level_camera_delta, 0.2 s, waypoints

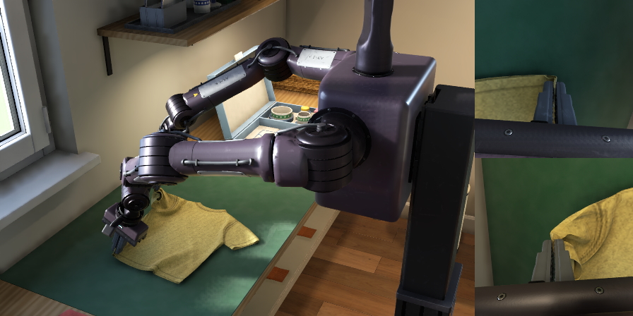R -261 860 1490, -34 92 20, 89 38 -24, 2. L -340 915 1256, -36 91 21, -78 -41 46, 2. Base. Camera 954, -1 46 89, 100 2 0

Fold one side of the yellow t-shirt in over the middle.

R491507502504500506498 L487506505504500507498 B500500500
